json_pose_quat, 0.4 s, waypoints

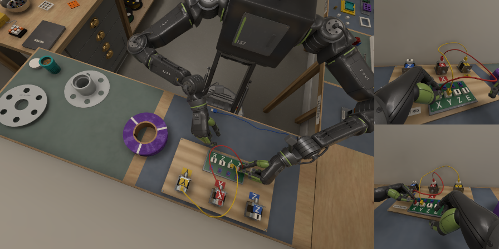R 487 -18 91, 6 72 -70, 100 -4 5, 13, tips 15 27 124, 15 67 125, 6 43 74, -10 40 66, -21 39 60. L 558 119 62, 7 -73 -68, -100 -5 -5, 0, tips 18 -40 124, 17 -51 125, 6 -45 63, -10 -43 56, -22 -42 51. Base. Camera 703 -105 717, -35 -5 -94, -33 94 7
{"right": {"position": [0.487, -0.018, 0.091], "rotation": [0.253, -0.656, -0.646, -0.297], "gripper": 0.013, "thumb": [0.015, 0.027, 0.124], "index": [0.015, 0.067, 0.125], "middle": [0.006, 0.043, 0.074], "ring": [-0.010, 0.040, 0.066], "little": [-0.021, 0.039, 0.060]}, "left": {"position": [0.558, 0.119, 0.062], "rotation": [0.260, 0.657, -0.639, 0.304], "gripper": 0.000, "thumb": [0.018, -0.040, 0.124], "index": [0.017, -0.051, 0.125], "middle": [0.006, -0.045, 0.063], "ring": [-0.010, -0.043, 0.056], "little": [-0.022, -0.042, 0.051]}, "base": [0.000, 0.000, 0.000]}

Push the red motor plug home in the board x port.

{"right": {"position": [0.486, -0.019, 0.091], "rotation": [0.253, -0.657, -0.646, -0.297], "gripper": 0.019, "thumb": [0.015, 0.023, 0.124], "index": [0.015, 0.071, 0.125], "ring": [-0.010, 0.040, 0.065]}, "left": {"position": [0.558, 0.120, 0.056], "rotation": [0.260, 0.660, -0.639, 0.298], "thumb": [0.016, -0.035, 0.123], "index": [0.017, -0.057, 0.125], "middle": [0.006, -0.045, 0.068], "ring": [-0.010, -0.042, 0.059], "little": [-0.021, -0.041, 0.054]}}
